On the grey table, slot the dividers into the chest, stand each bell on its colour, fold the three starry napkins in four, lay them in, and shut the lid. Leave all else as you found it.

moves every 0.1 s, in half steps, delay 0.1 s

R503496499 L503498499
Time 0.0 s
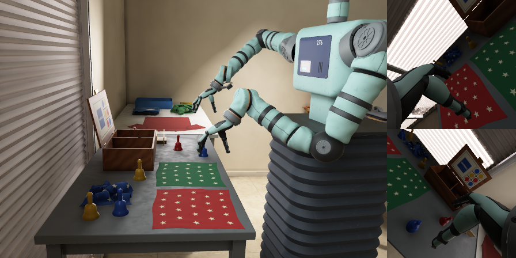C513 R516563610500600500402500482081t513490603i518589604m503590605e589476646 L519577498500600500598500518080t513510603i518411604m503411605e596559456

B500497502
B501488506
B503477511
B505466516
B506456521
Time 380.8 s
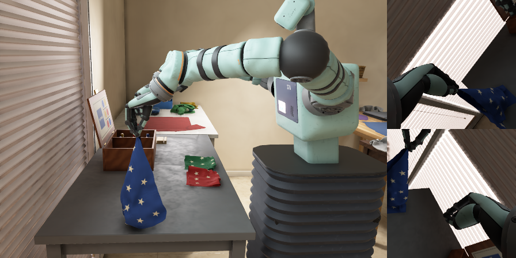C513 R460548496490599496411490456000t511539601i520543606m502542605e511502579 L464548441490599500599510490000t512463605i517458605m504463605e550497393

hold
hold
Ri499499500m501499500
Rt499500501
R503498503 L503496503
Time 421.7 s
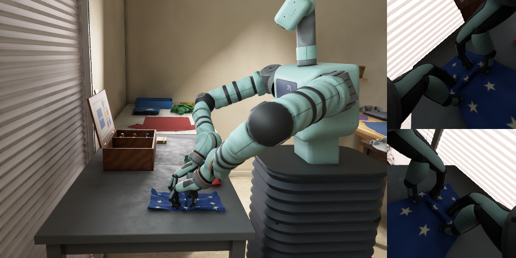C513 R494614488502598478403496474030t513516605i518557606m504559605e514548575 L496614470498597523599504489027t513483605i518444606m504441605e539531400

Rt499505500i500494500m500496501 Lt499495500i500506500m500504501
Rt499505500i500494500m500496501 Lt499494500i500507500m500504501
Rt499506500i500493500m500495500 Lt500494499i500507499m500505500
Rt500506500i500493500m500495500 Lt500494500i500507499m500505500
Rt500506500i500493499m500495500 Lt500494500i500507499m500505500
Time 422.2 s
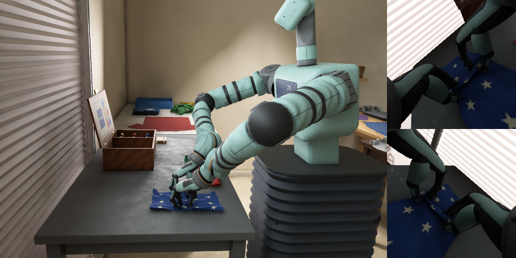C513 R493614488501598478403496474014t513523605i518547606m504552605e514549575 L495614470498597523599504489011t513476605i518454606m504449605e539531400

Rt500506500i500493498m500496500 Lm499504500
Rt499506499m500496500 Lt500494500i500505499m499504501
Rt499507499m500496500 Lt500493499m500504500
Rt499508499i500497499m500496500 Lt500492499m500505500
Rm499496500 Lt500495499i499502499m500505500
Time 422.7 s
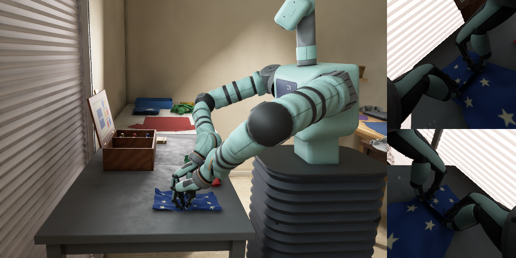C513 R494614488501598478403496474004t513528605i518541605m504546605e514549575 L495614470498597523599505489002t513471605i519458605m503454605e539531400

Rt499502499 Lt500494499i499504499m500501500
Rt499504499i499497499m500500501 Lt500487495i498510496m500502498
R502504501t500512496i498493497m500499499 Lt501480492i498514494m500504497
Rt501519494i498489495m501497498 Lt502478491i497516493
Rt502524491i498486493m500495498 Lm501505498
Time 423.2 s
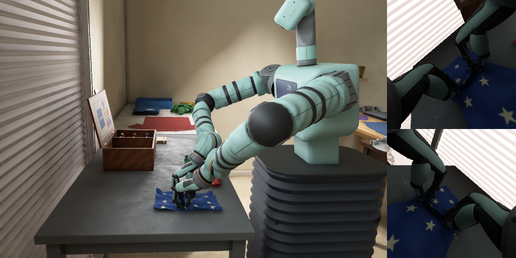C513 R494614488501598478404496474001t513529605i517540605m503544604e514549575 L496614471498597523599504489000t512469605i516457606m503457604e539531400

hold
L502502501
Lt501478491
hold
Rm501496498
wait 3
R501502503
hold
hold
R502504501
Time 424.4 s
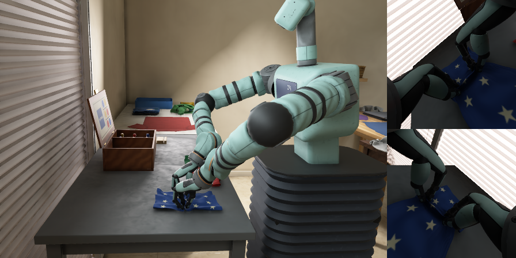C513 R494614488502598478403496474000t513530605i518541605m504543604e514549575 L496614470498597523599504489000t514470605i519458606m504457604e539531400

hold
R501502503
hold
L502504501
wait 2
R501494503 L502494501
R501482503 L502482501
R501468503 L500468500
R503456503 L503456499
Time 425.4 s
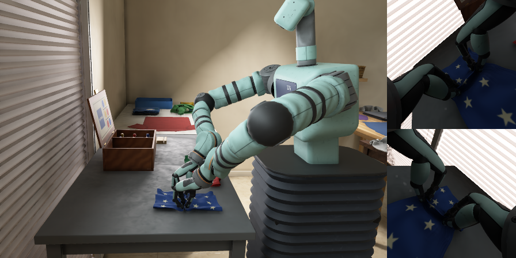C513 R493613488502598478403496474000t513530605i518541605m504543604e514548575 L495613470499597523599504489000t514470605i519458605m504457605e539530399

R505452504497500501500 L503452499
R503450503e490470505 L502450501
R501450503500500500500 L500450500
R501452504 L500452500498500499500e500458500
R501452504 L500452500e499458502
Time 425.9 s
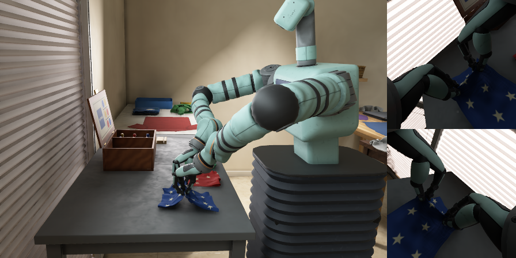C513 R494599488501597477403495474000t513530605i518541605m504543604e511539577 L495599470498597523599504489000t514470605i519458605m504457605e541518397

R501450504 L499450502e502462501
R498450506 L499450504e505466497
R496450507 L497450503e504464501
R491454510 L491454508
R485458516 L483458514
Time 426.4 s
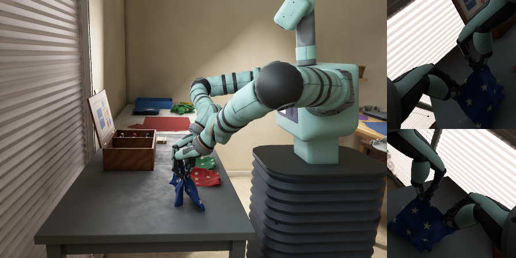C513 R493587489501597477403495474000t513530605i518541605m504543604e510532579 L495587471499597522599504489000t514470605i519458605m504457605e542510397

R474466523 L473468519
R466478527 L468478523
R464486529 L464484527
R464488529 L462488528
R463488530 L462490528
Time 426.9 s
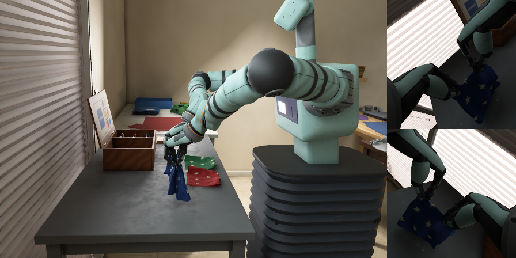C513 R486580494501597477403495474000t513530605i518541605m504543604e510526585 L487580476499598522599504489000t514469605i519458605m504457605e537505402

R463490530 L463488526
R463490530 L464490527e474496536
R461490530 L464492527e477494535
R461494530 L463492526
R463494532 L464494529
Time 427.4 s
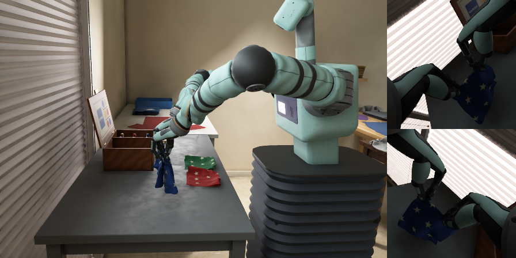C513 R474577503502597477403495474000t513530605i518541605m504543604e512524592 L475578484499598522599504489000t514469605i519458605m504457605e530503413

R465498533 L464496529
R463498532 L462496528
R463500532 L464500529
R465502533 L464502529
R465502533 L466504529
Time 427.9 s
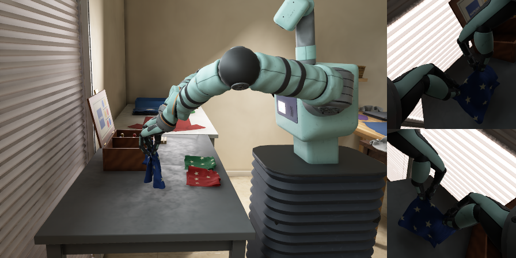C513 R465577510502597477404496474000t513530605i518541605m504543604e513524595 L466577492499598522599503489000t514469605i519458605m504457605e525504421

R465502531e502496507 L466504529
R465504533 L466504529
R465504533 L466504527
R465504533 L466504529
R467504532 L466504529e487516548
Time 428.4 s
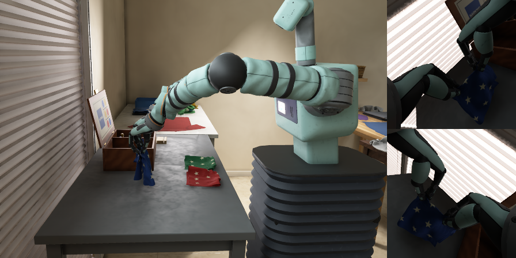C513 R453579519502597477404496474000t513530605i518541605m504543604e514523598 L455579501499598522599503489000t514469605i519458605m504457605e520509434

R470502530 L469502526
R473502525 L475502521
R481502519 L483502516
R490500512 L489500507
R496498505 L496498501
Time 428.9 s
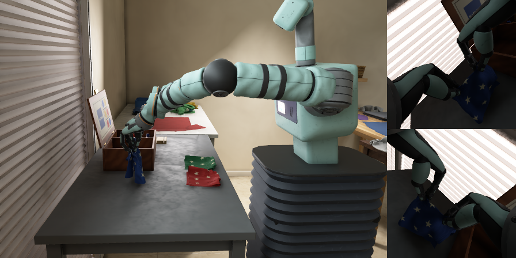C513 R446580526502597477404495474000t513530605i518541605m504543604e515524599 L448580507499598522599503489000t514469605i519458605m504457605e518511442

hold
R501500503
hold
hold
R502498501
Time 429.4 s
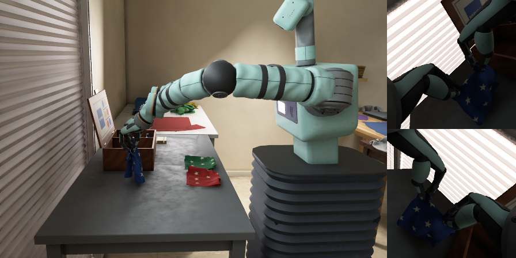C513 R446580526501597477404495474000t513530605i518541605m504543604e515524599 L447580508499598522599504489000t514469605i519458605m504457605e518512443

hold
hold
hold
hold
L503500497499500502500
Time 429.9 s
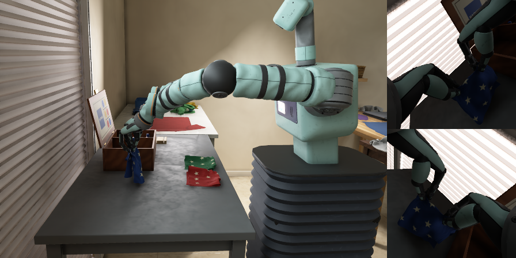C513 R446580526501597477403495474000t513530605i518541605m504543604e515524599 L447580508499598522599504489000t514469605i519458605m504457605e518512443

R499502502500500506500 L501504496500500506500
R497508501500500515500 L497508495500500513500
R496514499500500521500 L495514494497500522500
R494518498500500527500 L498518493497500529500
R500522500499500531500 L504522495499500531500
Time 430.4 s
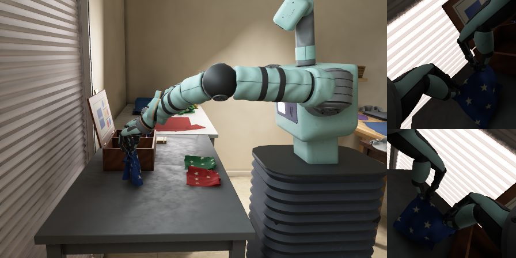C513 R444583526487596477405481474000t513530605i518541605m504543604e516529600 L445583507484596521598519489000t514469605i519458605m504457605e518515441

R510526501498500533500 L512526495497500530500e503550484
R522522503498500527500 L521522498498500527500e505544483
R532518504498500518500 L532516499500500519500
R536514505499500510500 L538512499500500513500
R539508504 L538510499
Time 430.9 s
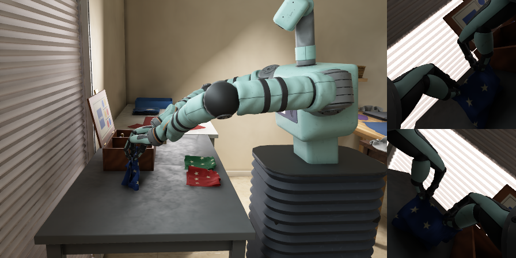C513 R449589526468591475411462475000t513530605i518541605m504543604e522542606 L450588507464591520592539488000t514469605i519458605m504457605e519526436

R537508503499500502500 L537510501
R534510504e513512512 L535512501
R534510504e509508511 L534512500
R530508503e508508509 L530508499
R522508503 L521506498
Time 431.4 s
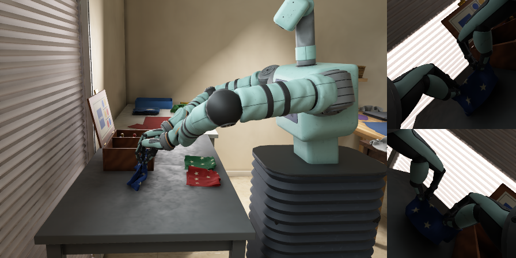C513 R457591527467591475411461475000t513530605i518541605m504543604e525545609 L458591508464591520591539488000t514470605i519458605m504457605e520529433

R514504502 L515504498
hold
hold
hold
hold
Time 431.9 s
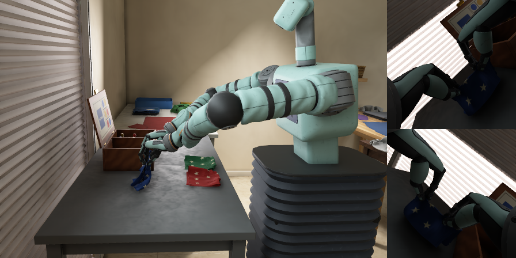C513 R459592527467591475411461475000t513530605i518541605m504543604e526546610 L461592508464591520591539489000t514470605i519458605m504457605e520530432

hold
R510502503501500503500 L509500499499500502500e499498504
R516506503 L517504499
R524510503 L525508501
R529512503 L529512501499500502500
R532516504501500503500 L533516502
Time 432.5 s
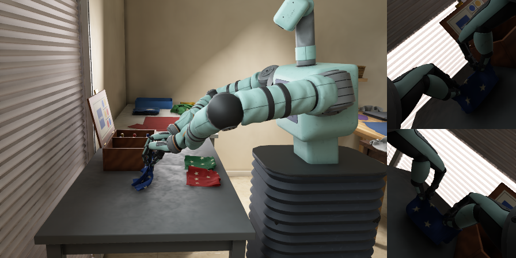C513 R463594527466591475412460475000t513530605i518541605m504543604e527548611 L464594509463591520591540488000t514470605i519458605m504457605e521531432

R533516502 L534518500499500502500
R530518503499500502500 L533518502
R530520503499500502500 L531520501499500502500e504520501
R530522503501500503500 L531520501e503520503
R530522503 L531522501499500502500e506524502
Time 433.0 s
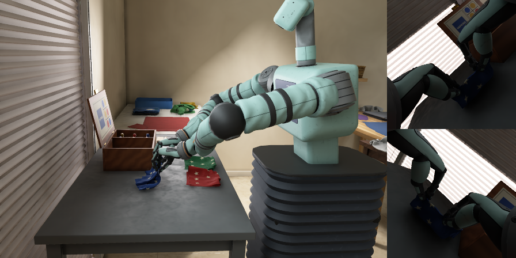C513 R472600528464590475413458475000t513530605i518541605m504543604e533555613 L473600509461590519590542488000t514470605i519458605m504457605e522538432

R530522503499500502500 L529522501e508524500
R529524503 L530522499499500502500e508524500
R529524501501500503500 L529524501e508526502
R527524502 L527526500501500503500e508528502
R524522503499500502500 L523522499
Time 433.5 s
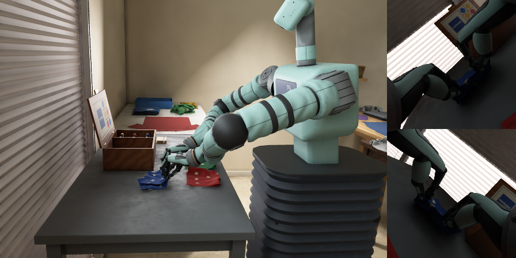C513 R479607528463589475413457475000t513530605i518541605m504543604e538561614 L480607510459589519589543488000t514470605i519458605m504457605e524545432

R520518502 L521518500499500502500
R516514501 L517512499
R512508502e503502499 L511508497
R506504500e498498499 L507504498
hold
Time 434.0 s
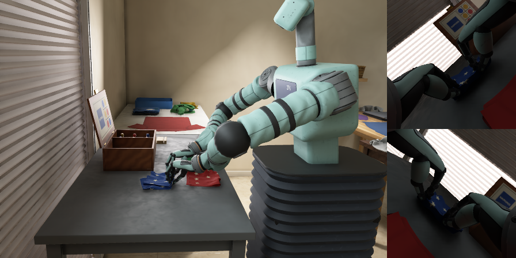C513 R482611529462589475414456475000t513530605i518541605m504543604e540563615 L484610510458589519589544488000t514470605i519458605m504457605e526548432

hold
hold
R497488501 L496486499501500498500
R492478500501500496500 L490476497501500496500
R484466497502500494500 L484466497500500494500
R478456495502498492500 L480458496500500492500e487456496
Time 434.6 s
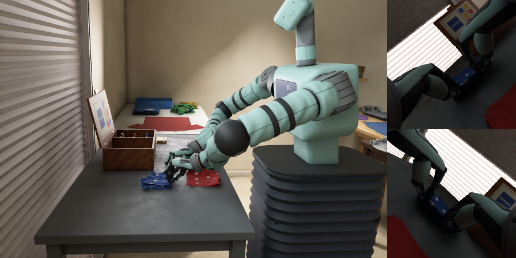C513 R481609528463590475413457475000t513530605i518541605m504543604e539562615 L483608510460589520590543488000t514470605i519458605m504457605e525547432

R476452495500498492500 L476452495500502492500e485448493
R476450495500500492500 L475450494501502490500e487450494
R475450494501500490500 L473450492501500490500e490450493
R473450492502500488500 L474452490501500490500e494448494
R472452489502500488500 L472454489502500488500
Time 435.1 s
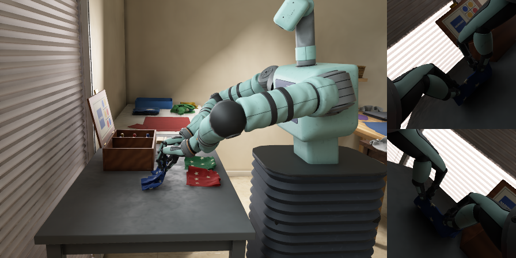C513 R475597527471592475410465474000t513530605i518541605m504543604e531551614 L476597509468593520593535488000t514470605i519458605m504457605e522534430

R471454487502500486500 L471454487500500485500
R471456485500500485500 L472454483500500485500
R474456482500500487500 L475454480502500486500
R488458471502500488500e469462472 L486458472502500488500
R501462463501500490500e470468468 L501464463501500490500
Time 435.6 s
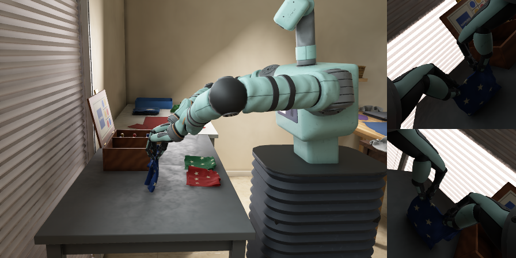C513 R467585523483596476406477474000t513530605i518541605m504543604e523539609 L468585505481596521597522488000t514470605i519458605m504457605e521520427

R515472459500500494500 L516474457500500494500
R526482458501500496500 L526484456499500496500e518478464
R530488457 L530488457e520482462
R532492458501500498500 L532490458e523488459
R534492458 L533492456501500498500
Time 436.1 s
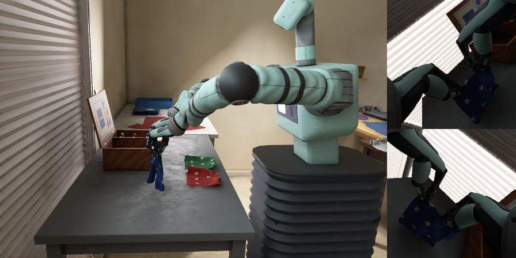C513 R471579511489597477405483474000t513530605i518541605m504543604e517536599 L473579493486597522598517489000t514470605i519458605m504457605e527511415

R534490458501500498500 L532492458
R534492458 L534494458499500497500
R537496461 L535496461
R540498464 L538498464
R542500467 L542500465501500498500
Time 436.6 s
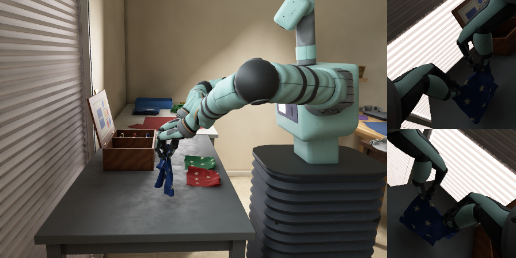C513 R480578500491597478405485474000t513530605i518541605m504543604e514537591 L481578482487597522598515489000t514470605i519458605m504457605e534510406

R542504471 L543504469
R544508474 L544506472e524496476
R541508477 L541506477e524500476
R536506480 L535506482e521504479
R527502487 L526504485
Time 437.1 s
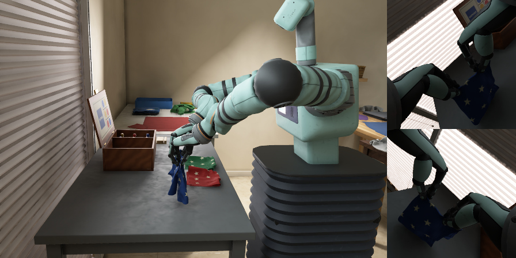C513 R491580492490597477405485474000t513530605i518541605m504543604e513541583 L492580474488597522598515489000t514470605i519458605m504457605e542510397

R519502493 L518502491
hold
L504498501
hold
hold
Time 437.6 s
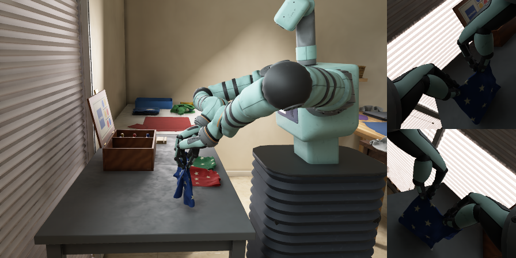C513 R495581490491597478405485474000t513530605i518541605m504543604e513543580 L496581471488597522598515489000t514470605i519458605m504457605e544511394

L502496501
hold
hold
hold
hold
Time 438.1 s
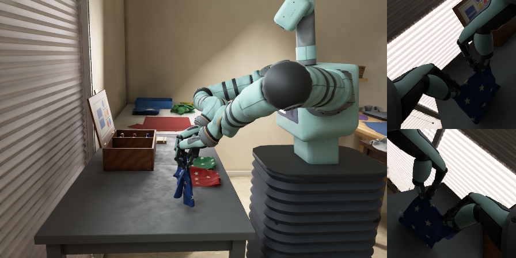C513 R495581490491597477405485474000t513530605i518541605m504543604e513543580 L496581471488597522598515489000t514470605i519458605m504457605e544510394

hold
R501498503 L501496503
R494496506499500497500 L494496506
R483494514e498488514 L484496512
R473494521e498484520 L471494518
R463494524 L463492524
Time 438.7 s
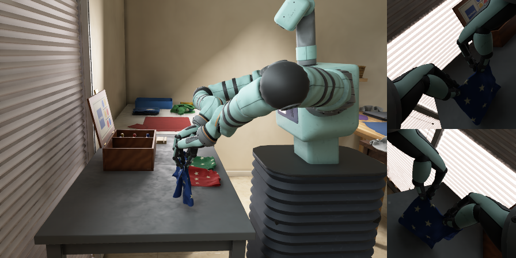C513 R492581491492597477405486474000t513530605i518541605m504543604e513541583 L493581473488597522598514489000t514470605i519458605m504457605e541511397

R460492527 L462492528498500499500
R459490529501500498500 L460492527
R458490529 L460492527501500498500
R458492527498500499500 L460492527
R458494527 L458492527
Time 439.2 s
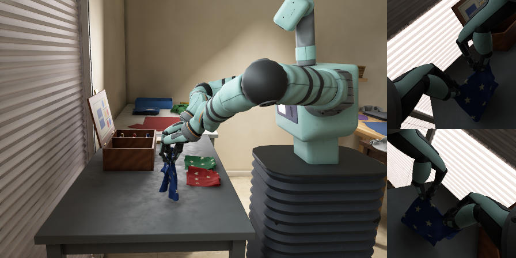C513 R481580498493597477404487474000t513530605i518541605m504543604e513538589 L483580479490597521598513489000t514470605i519458605m504457605e535510403

R458494529 L458494527e474496538
R459496529501500498500 L460496527500500500500
R459498529 L459498529
R459500529 L460500527
R460502527 L460500527500500500500
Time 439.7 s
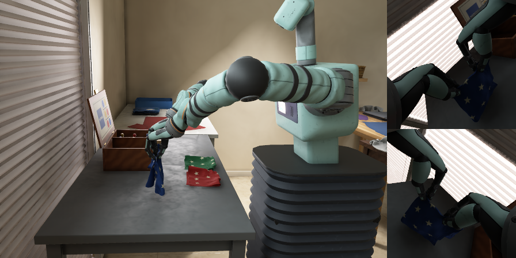C513 R468579506494597477404488474000t513530605i518541605m504543604e515536595 L469579488491597522599512489000t514470605i519458605m504457605e527510415

R459502529 L460502527
R459502529500500500500 L460502527500500500500
R464502527 L463502526
R468502523 L468502523
R473502519500500500500 L475502519
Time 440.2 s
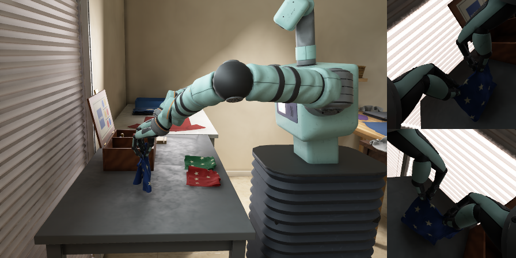C513 R457581514495597477404489474000t513530605i518541605m504543604e515535597 L458581496491597521599511488000t514470605i519458605m504457605e522512426

R480500517 L481500515
R486498510500502500500 L486498510500500500500
R492498506 L492498506
R499496504500500500500
R502496501
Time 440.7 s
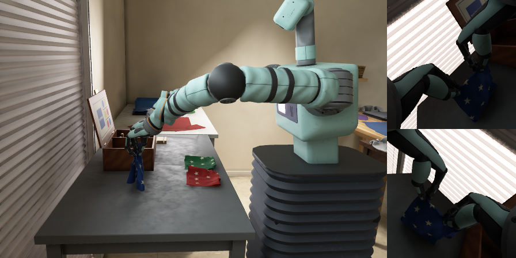C513 R452582517495597477404489474000t513530605i518541605m504543604e515535597 L453581499492597521599511488000t514470605i519458605m504457605e520513430

hold
hold
hold
hold
hold
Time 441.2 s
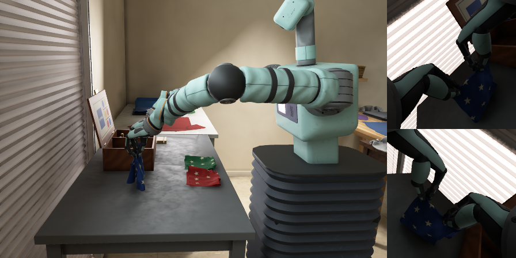C513 R451582517495597477404489474000t513530605i518541605m504543604e516535597 L453581499491597521599511489000t514470605i519458605m504457605e520514430

R504496499 L503496497
hold
hold
hold
R503498499 L503498499
R503504499 L503504499
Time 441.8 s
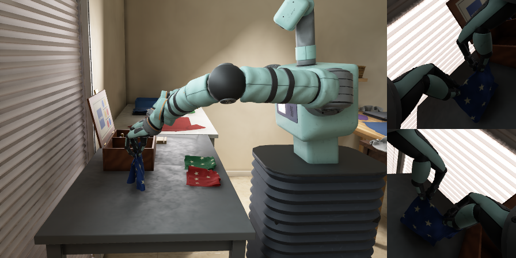C513 R452582517495597477404489474000t513530605i518541605m504543604e516535597 L453581499491597521599511489000t514470605i519458605m504457605e521514430

R502510501e497500495 L504510499
R504514501 L506516500502500501500e499508504
R510518501 L510520501e499512502
R518518502499500502500 L518518502
R525516501501500504500 L525516499499500502500
